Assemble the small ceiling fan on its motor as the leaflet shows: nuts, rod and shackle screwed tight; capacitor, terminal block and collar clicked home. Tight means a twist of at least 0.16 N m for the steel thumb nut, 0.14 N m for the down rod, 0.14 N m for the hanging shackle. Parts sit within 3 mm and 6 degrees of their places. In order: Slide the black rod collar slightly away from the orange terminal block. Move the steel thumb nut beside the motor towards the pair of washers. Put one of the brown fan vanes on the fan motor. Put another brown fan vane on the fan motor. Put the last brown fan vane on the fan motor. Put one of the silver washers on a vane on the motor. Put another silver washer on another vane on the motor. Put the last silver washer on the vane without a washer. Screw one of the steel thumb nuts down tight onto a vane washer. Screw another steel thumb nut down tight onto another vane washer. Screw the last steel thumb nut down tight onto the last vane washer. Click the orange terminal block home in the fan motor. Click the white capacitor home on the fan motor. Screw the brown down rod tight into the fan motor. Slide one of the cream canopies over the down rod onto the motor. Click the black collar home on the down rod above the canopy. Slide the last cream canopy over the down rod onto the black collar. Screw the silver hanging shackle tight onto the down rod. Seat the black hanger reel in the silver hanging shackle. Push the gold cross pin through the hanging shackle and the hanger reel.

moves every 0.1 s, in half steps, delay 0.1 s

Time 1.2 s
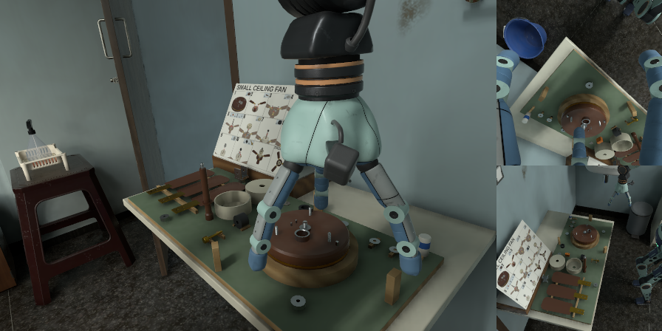C521 R516548327501600500420500561142t500418647i571541647m429541647e454430301

hold
R498508499
R498524496e500522500
R500540497e497542500
R497546497e494554501
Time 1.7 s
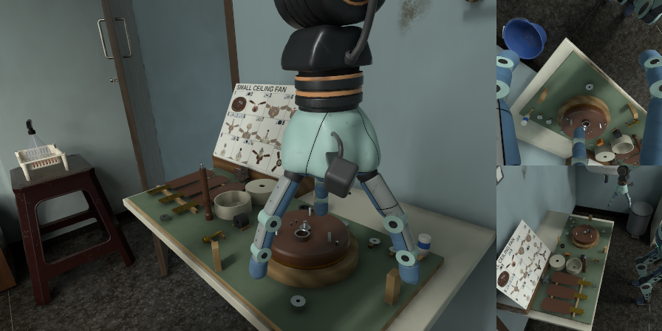C521 R516554327500600500420500561142t500418647i571541647m429541647e454435302

R500538500e493550499
R502534504e493546499
R503522505e491534498
hold
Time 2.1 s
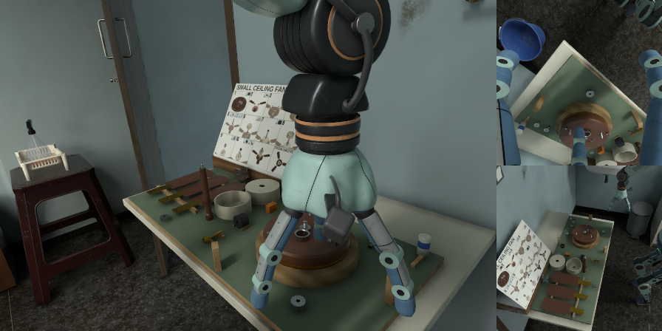C521 R516561327501600500420500561142t500418647i571541647m429541647e453444301

hold
R502500501
hold
hold
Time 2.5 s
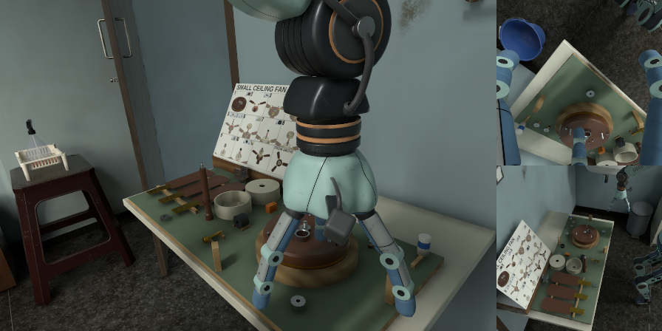C521 R516561327501600500420500561142t500418647i571541647m429541647e453444301

B501501500
B504505500
B508510500
B513516500
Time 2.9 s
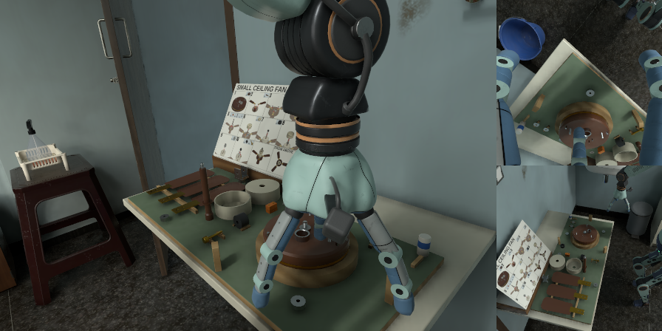C521 R516561329501600501420500561142t500418647i571541647m429541647e452444304

B518521500
B522526500
B524529500
B527532500
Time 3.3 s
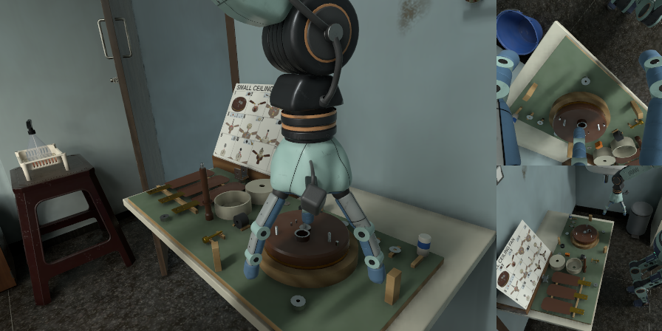C521 R513561343501600500420500561142t500418647i571541647m429541647e449444317

B529535500
B530536500
B530536500
B530536499
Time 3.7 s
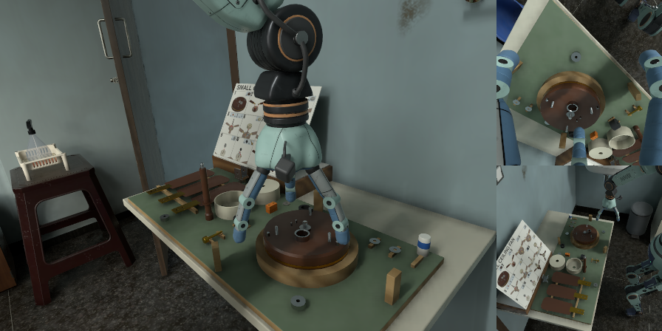C521 R508561363501600500420500561142t500418647i571541647m429541647e445444337

B529535499
B527532500
B524529500
B521525500
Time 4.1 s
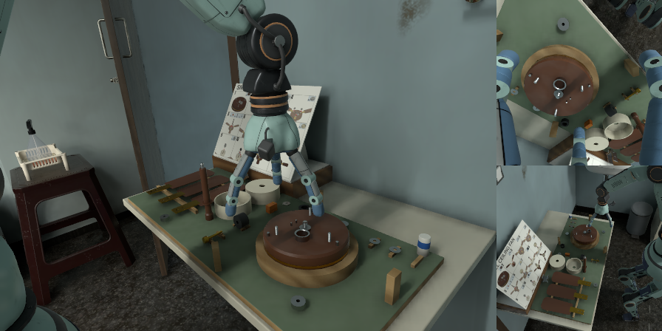C521 R504561380501600500420500561142t500418647i571541647m429541647e441444355

B517521500
B513516500
B509510500
B504504500
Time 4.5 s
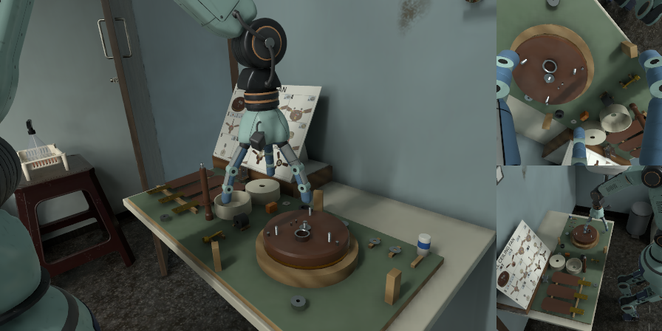C521 R502561390501600500421500561142t500418647i571541647m429541647e439444364

hold
hold
hold
hold
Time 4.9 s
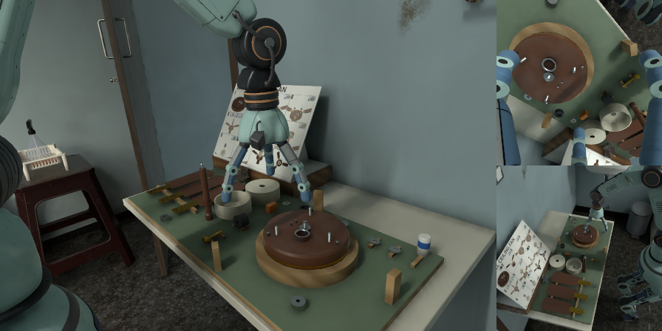C521 R502561389501600500421500561142t500418647i571541647m429541647e439444364

hold
hold
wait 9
R506506512t500503500i497498500m503498500
R512512523499500502500t500512500i490494500m510494500
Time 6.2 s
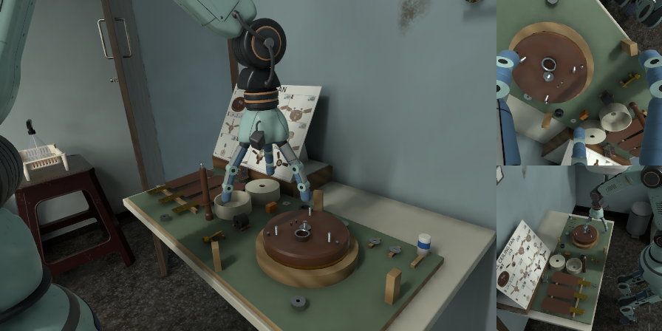C521 R503561391501600500421500561142t500419647i570540647m430540647e439445365

R516516531i490494500m510494500
R518518538t500510499i491495499m509495499
R522522543t500507499i491495499m509495499
R525526549t500506500i490495500m510495500
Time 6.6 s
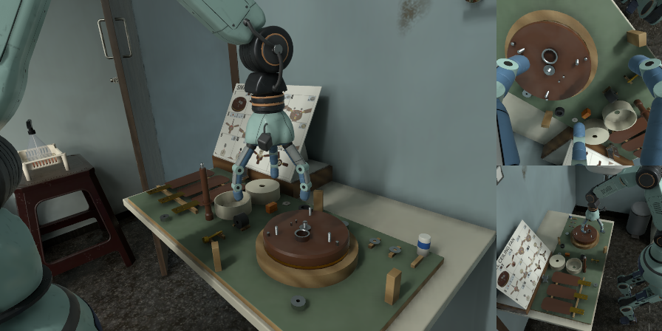C521 R506564397500600500421500561120t500431646i559534647m441534647e445449369

R527528553t500506500i489494500m511494500
R526528554t500506500i489494500m511494500
R526530554t500507500i490494500m510494500
R527532555t500508500i490494500m510494500
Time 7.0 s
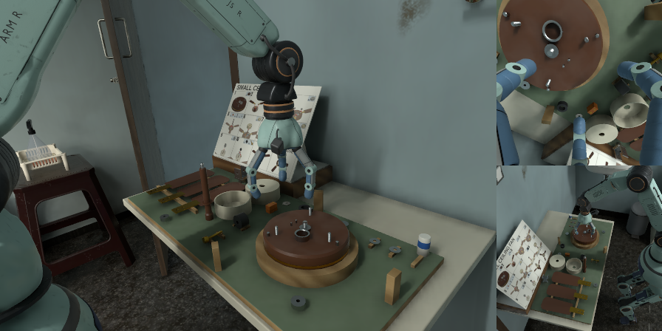C521 R512570409500600499420500561096t500439646i546527646m454527646e453456376

R529532554t500509500i490494500m510494500
R527534555t500509500i490494500m510494500
R527534553t500509500i490494500m510494500
R525534551t500511500i490494500m510494500
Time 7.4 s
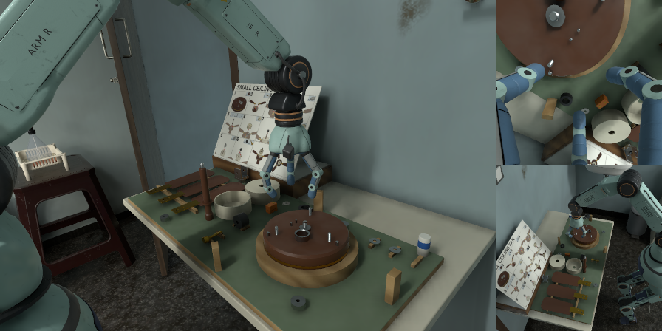C521 R518579422499600499420500561068t500451646i534520647m466520647e460465384

R525536551t500512500i491495500m509495500
R525538551t500512500i496497500m504497500
R522534546t500512500i497498500m503498500
R520530542t500501499i497498499m503498499
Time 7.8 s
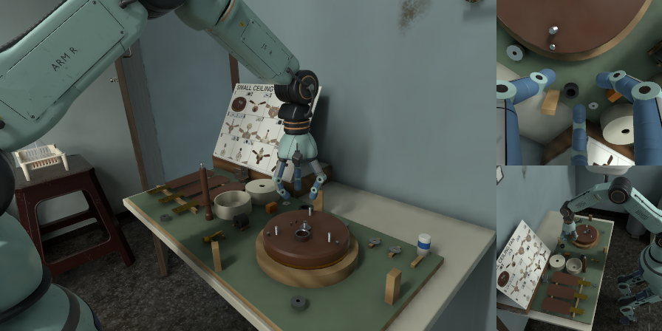C521 R523585432499600499420500561048t500464646i526515647m474515647e466476390

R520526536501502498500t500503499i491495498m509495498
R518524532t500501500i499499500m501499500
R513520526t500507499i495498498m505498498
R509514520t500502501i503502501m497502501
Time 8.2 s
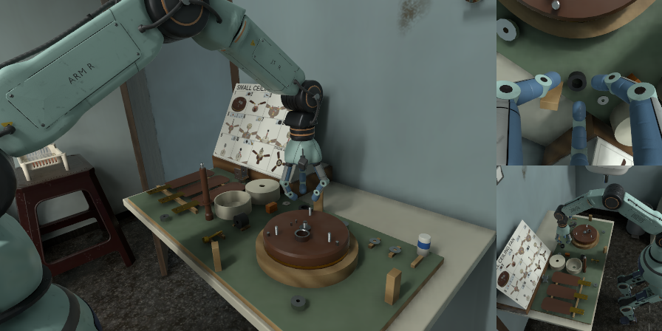C521 R527591440500600500421500561038t500469646i522512646m478512646e469484394

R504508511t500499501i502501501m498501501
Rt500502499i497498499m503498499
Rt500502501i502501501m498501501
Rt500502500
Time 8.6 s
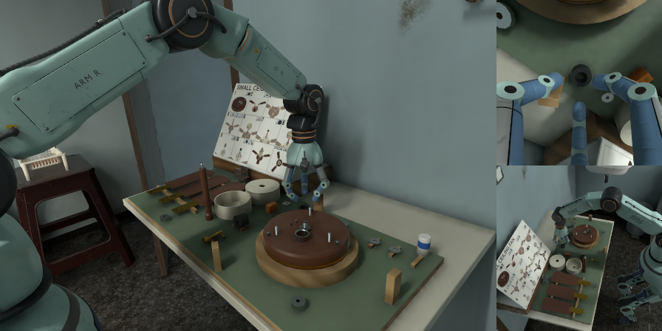C521 R528593441500600500421500561036t500470646i521512646m479512646e469486395

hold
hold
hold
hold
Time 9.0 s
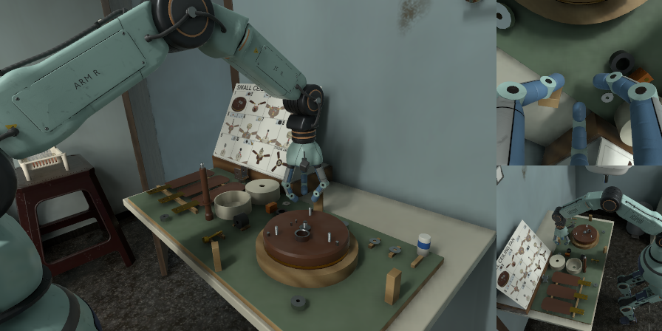C521 R528592441500600500421500561040t500471646i524514647m476514647e469485395

R481498495500506500500
R461498491500514500500
R446496487500520500500
R442498486500524500500
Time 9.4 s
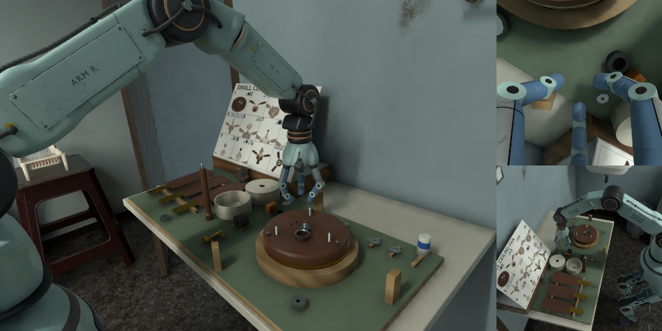C521 R522592440500600500425500567040t500471646i524514647m476514647e465480394

R448498489500520500500
R459498490499514502500
R477498494499508502500
R491500498
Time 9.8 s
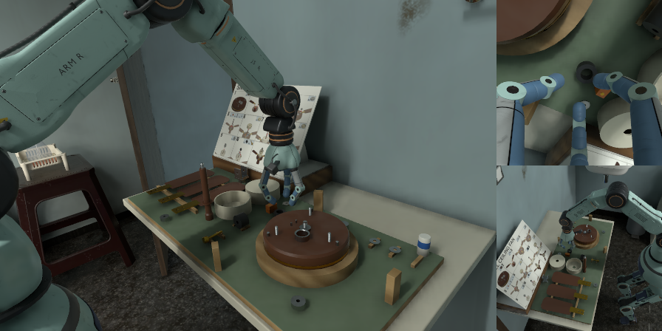C521 R512592438500600500435500576040t500471646i524514647m476514647e461474394

hold
hold
R496514499
R491528498
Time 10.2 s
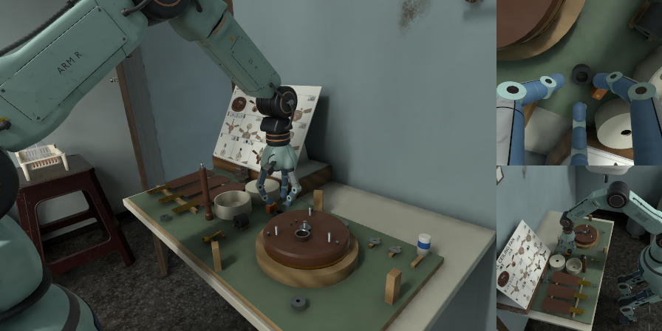C521 R512592438500600500435500576040t500471646i524514647m476514647e461474394

R493532499
R498530499
R500528500
R500522500
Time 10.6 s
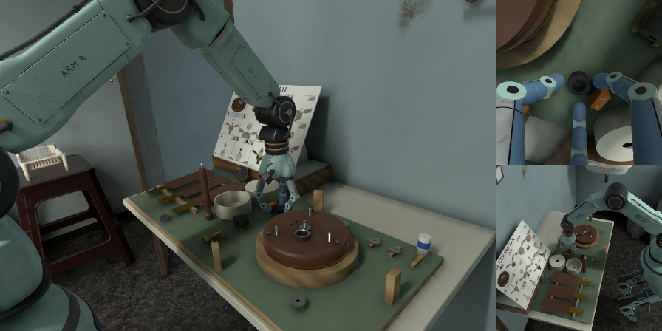C521 R510599437500600500435500576040t500471646i524514647m476514647e463478396

R500512500
hold
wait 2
Rt500504500i495497500m505497500
hold
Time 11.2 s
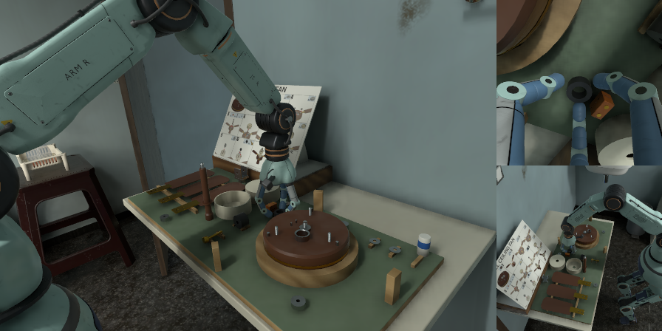C521 R510601437500600500435500576040t500471646i524514647m476514647e463479396

Rt500504500i495497500m505497500
Rt500504501i495497500m505497500
Rt500504501i495497500m505497500
Rt500505500i499500499m501500499
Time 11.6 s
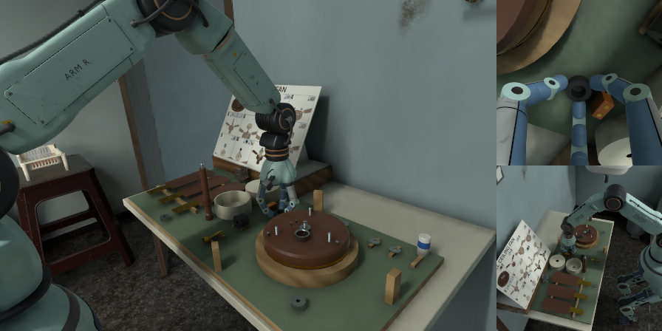C521 R510601437500600500435500576029t500476647i519511647m481511647e463479396

Rt500503498i495497497m505497497
Rt500507497i489494495m511494495
R500500500t500510495i484491492m516491492
Rt500511495
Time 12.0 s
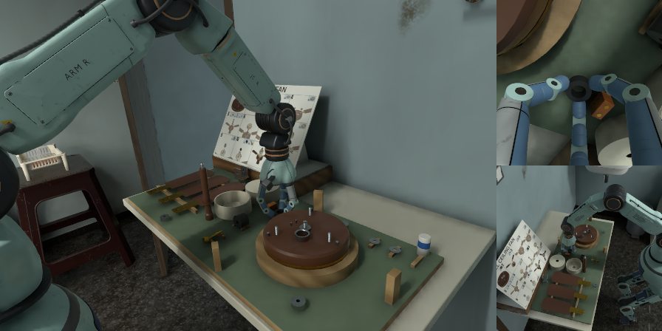C521 R510601437500600500435500576026t500478647i518510647m482510647e463479396

hold
hold
hold
hold
R503482500
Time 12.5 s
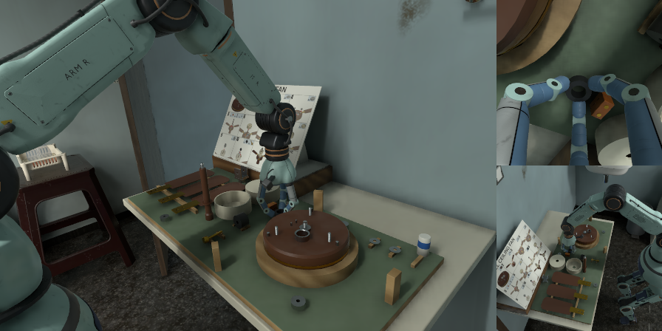C521 R510601437500600500435500576026t500478646i518510647m482510647e463479396

R507470498
R515486497
R521512496
R514516498
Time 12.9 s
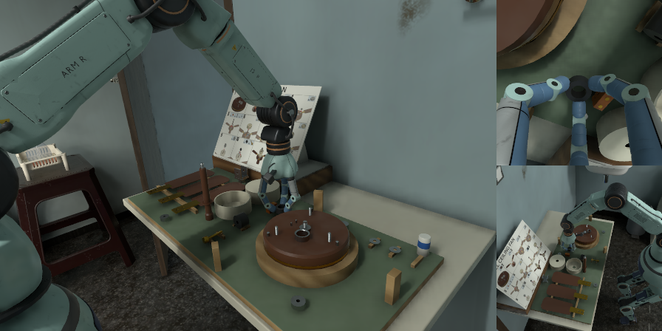C521 R513598437500600500435500576026t500479646i518510647m482510647e464478395

hold
hold
hold
R501504498
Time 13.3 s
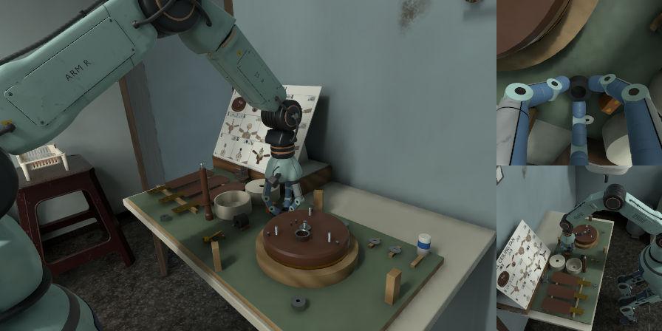C521 R514599437500600500435500576026t500479646i518510647m482510647e464479395

R501506498
R500508500
R499508502
R500508500
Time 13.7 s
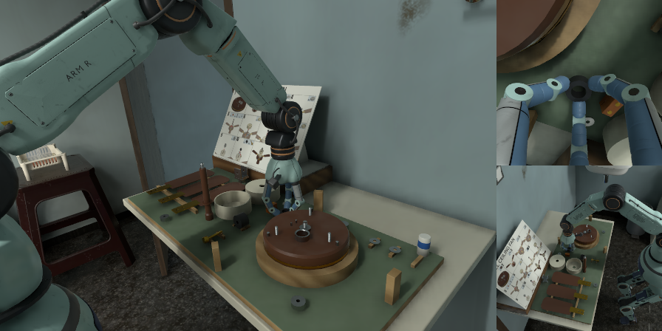C521 R514601436500600500435500576026t500479646i518510647m482510647e465480395

R500506500
R500500500
hold
hold
hold
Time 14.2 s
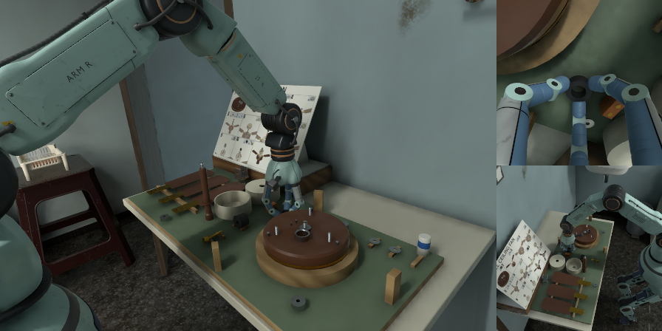C521 R514601437500600500435500576026t500478646i518511647m482510647e465480395

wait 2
Rt500510496i486493493m514493493
Rt500505498i493497497m507497497
Rt500499500i501500500m499500500
R500500500501500498500t500497500i502501500m498501500
Rt500496500i503502500m496502500
Rt500494500i505503500m494503500
Rt500496500i505503500m495503500
Ri503502500m497502500
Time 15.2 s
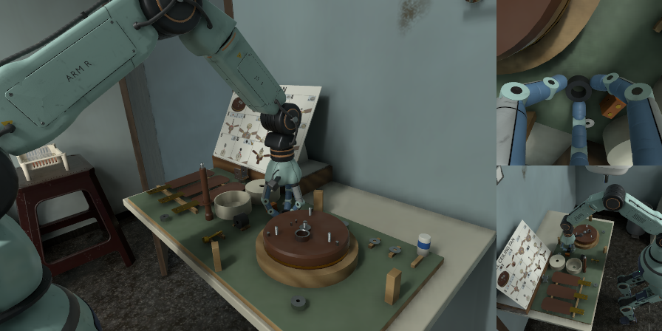C521 R514601437500600500435500576038t500472646i523513647m476513647e465480395

R501488498t500502500i496498499m504498499
R504462498499504502500t500506498i490495497m509495497
R519440489499512502500t500501500i498499499m502499499
R546430475500524500500t500505499i494497498m506497498
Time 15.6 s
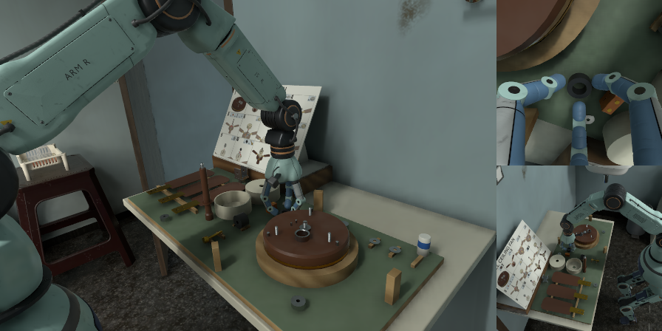C521 R515596436500600500437500578030t500475645i519511645m481511645e464476393

R573442461500534500500t500499501i504502501m497502501
R593466452499542502500m497502502
R598496448499544502500i504502502m496502502
R594522450500540500500i502501501
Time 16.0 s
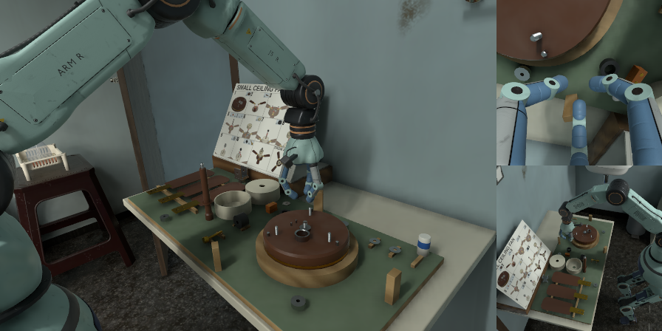C521 R534586426499600500464500593033t500475646i521512646m479512647e471479387

R577534459501532498500
R559534468500522497500
R539524480498514499500
R518512491
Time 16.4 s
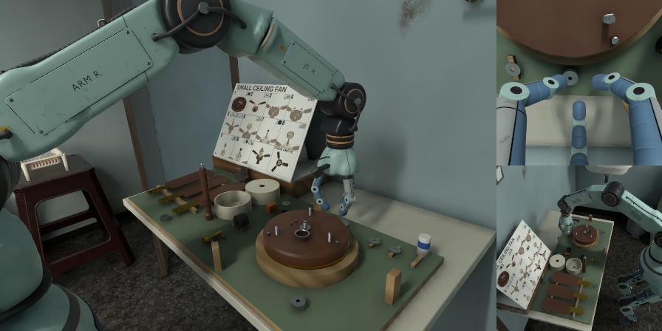C521 R547593419499600500481500598034t500475646i522513647m478512647e479489384

hold
hold
hold
R497520500
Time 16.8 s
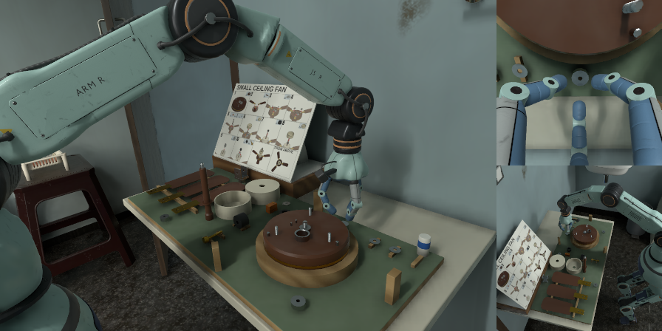C521 R548593418499600500482500598034t500475646i522513647m478512647e479490384

R496538499
R498540499
R500532500
R500518500
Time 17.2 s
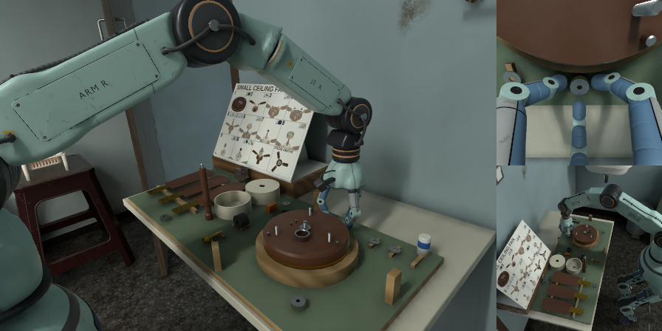C521 R547600418499600500482500598034t500475646i522513647m478512647e481494385

hold
hold
hold
Rt500504500i496498500m505498500
hold
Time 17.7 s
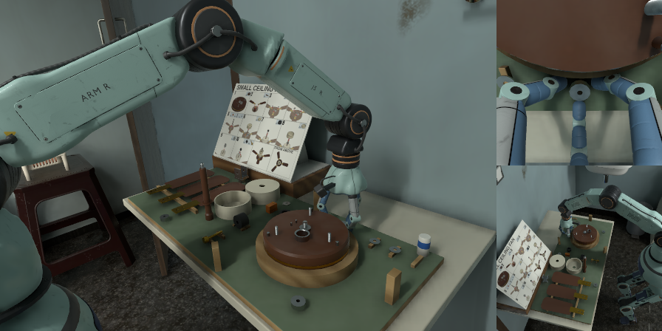C521 R547601418499600500482500598034t500475646i522513647m478512647e481494385

Rt500504500i496498500m505497500
Rt500504500i496497500m505497500
Rt500504500i496497500m505497500
Rt500504501i496497500m501499500
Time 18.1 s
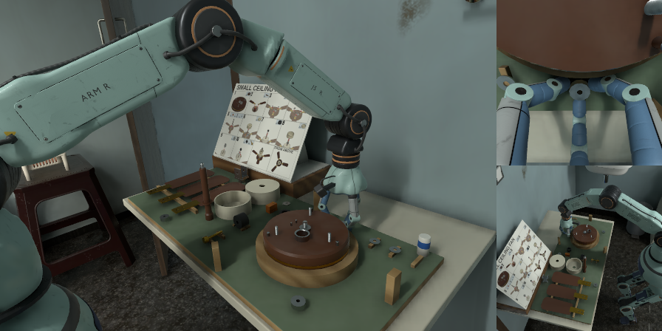C521 R547601418500600500482500598023t500480646i518510647m483510647e481494385

Rt500501499i497498498m504498498
Rt500505497i492496495m509495495
Rt500509495i487493493m514492492
Rt500507497i490495496m510494495
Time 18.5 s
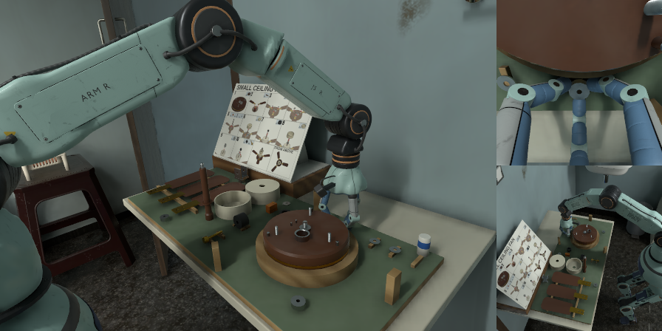C521 R547601418499600500482500598020t500481646i516509646m485508646e481494385

Ri491495496
Rt500507497
Ri490494495
Rm510495495
Rt500508497
Rm511495495
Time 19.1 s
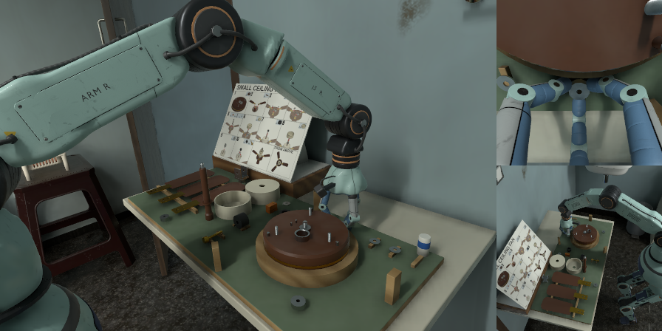C521 R547601418500600500482500598020t500481646i516509646m485508646e481494385

Ri489494495m511494495
R501488498t500508496i489493494
R504470498i488493494
R514464488t500509496m512494494
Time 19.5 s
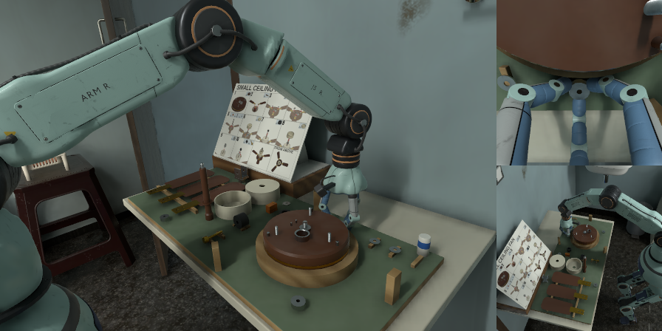C521 R548600418500600500482500598020t500481646i516509646m485508646e481492385

R531476474
R536500468
R527520476i487492493m513493493
R516524487
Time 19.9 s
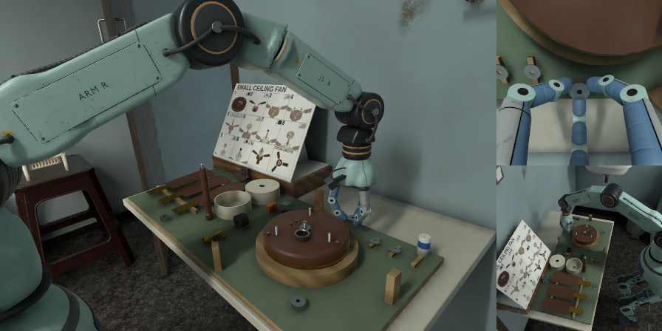C521 R554597413499600500482500598020t500482646i516509646m485509646e484495382

R505512497t500510496
hold
hold
hold
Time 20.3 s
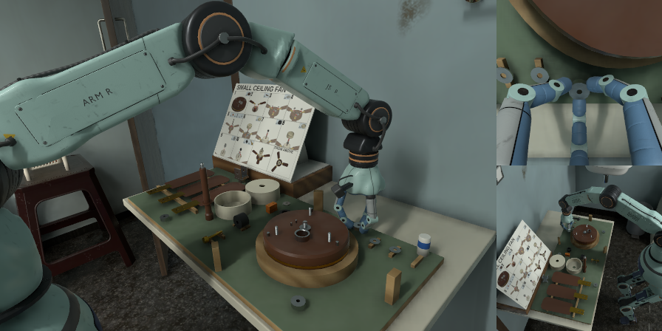C521 R555599412499600500482500598020t500482646i516509646m485508646e484497381

R500502500
R500504500
R500506500
R500508500
R500508500
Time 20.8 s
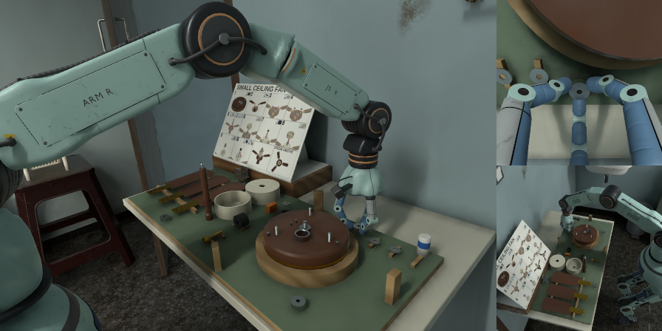C521 R555600412499600500482500598020t500482646i516509646m485508646e484497381

R500508500
R500506500
R500506500
R500506500
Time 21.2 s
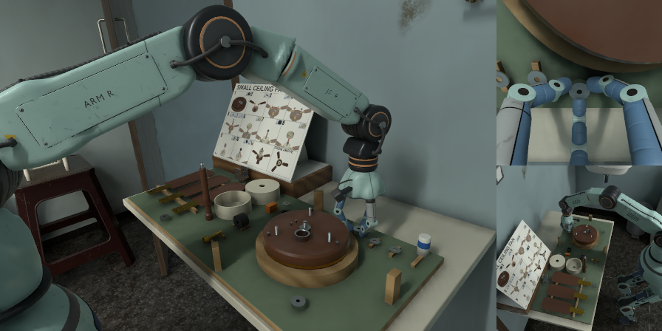C521 R555602412500600500482500598020t500482646i516509646m485508646e485498382

R500500500
hold
hold
hold
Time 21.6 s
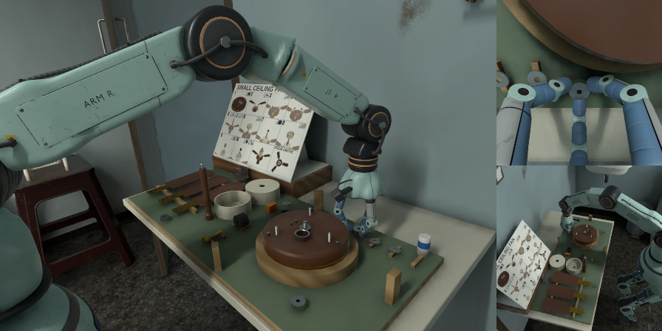C521 R555602412500600500482500598020t500482646i516509646m485508646e485498382

hold
hold
R500500500501500498500t500508496i490493494m510494495
Rt500503498i496497498m504498498
Rt500499500i501500500m499500500
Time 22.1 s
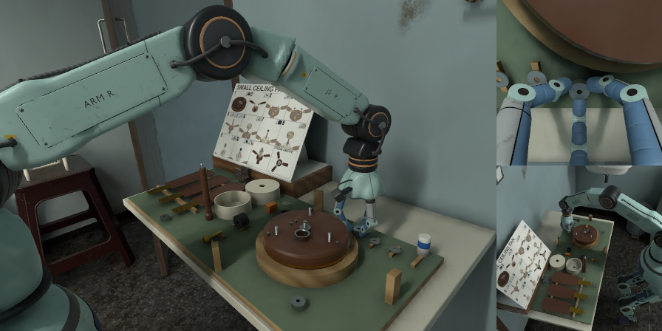C521 R555602412500600500482500598020t500481646i517509646m485508646e484497381

Rt500497500i502502500m497502500
Rt500495500i504503500m496502500
Rt500494500i504503500m494504500
Rt500494500m497502500
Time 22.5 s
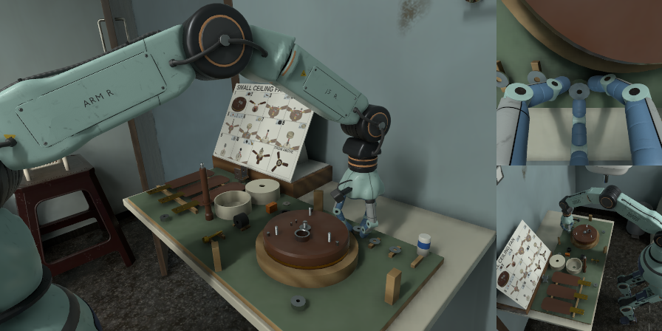C521 R555602412500600500482500598027t500477646i519511646m482510646e485497381

Rt500489502i505503500m496503500
Rt500490502i505503500m495503500
Rt500490502i505503501
Rt500490501i506503501m495503501
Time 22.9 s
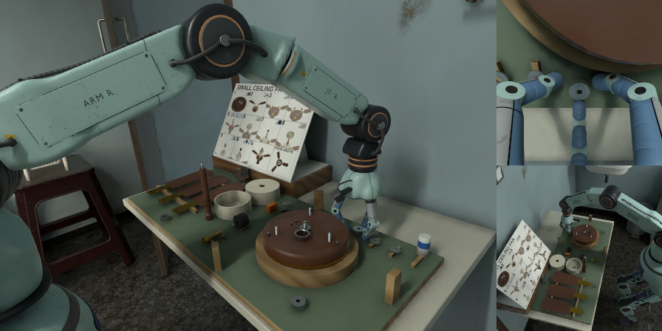C521 R555602412500600500482500598045t500465648i525515646m476514646e485497381

Rt500490501i506503501m494503501
Rt500490501i505503500m494503501
Rt500489500i505503500m495503500
Ri505503500m495503500
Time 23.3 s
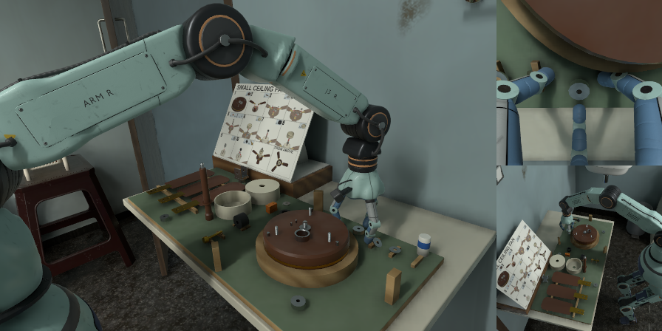C521 R555602412500600500482500598058t500458649i531517647m471517647e484497382

Rt500489500i505503500m495503500
Ri505503500m495503500
Rt500489500i505503500m495503500
Ri505503500m495503500
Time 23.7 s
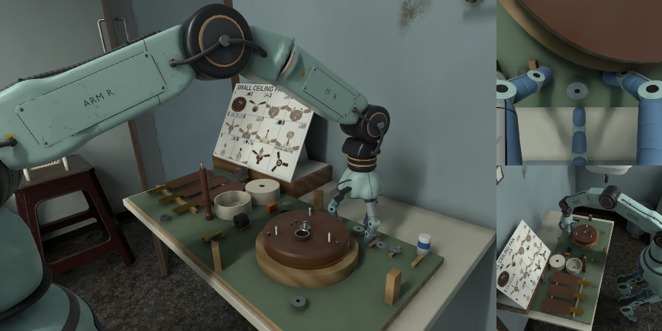C521 R554602413500600501482500598068t500456648i536521647m465520647e484497382

R501496496t500485499i507504499m493504499
R498472499i507504499
R489446504499498502500t500485500i507503499
R464438525499494502500t500485498i504501499
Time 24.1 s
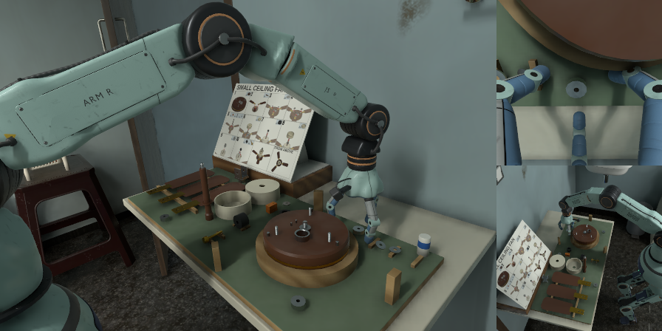C521 R554596413500600500482500598088t500442648i544525646m458524646e483494381

R437440549500492500500t500487498i500499500
R419446563500492500500t500492499i498499500
R412452568500490500500t500498500
R409460571499488502500i498499500
